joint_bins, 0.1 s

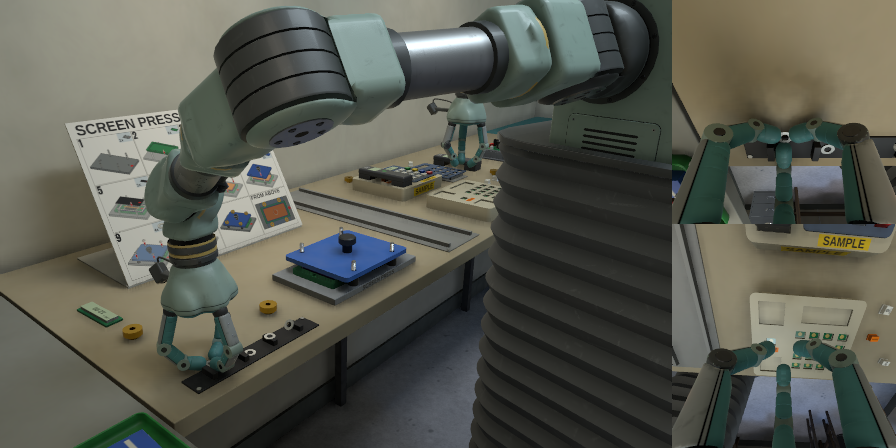R joints 93 37 -102 91 -116 95 -52, 541 -212 920, 0 0 -100, -24 -97 0, 25, tips 0 -20 147, 18 10 147, -18 10 146. L joints 64 91 -96 98 -113 74 -62, 277 576 801, -9 -2 -100, 67 -74 -5, 11, tips 0 15 133, 11 -6 133, -11 -7 132. Torso joints 375. Base. Camera -328 826 1229, 75 -57 -34, -60 -80 0

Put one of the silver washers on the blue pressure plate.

128 128 128 128 128 128 128 45 128 128 128 128 128 128 128 128 128 128 128 128 128 128 128 128 13 128 128 128 129 128 128 126 126 129 128 128 128 128
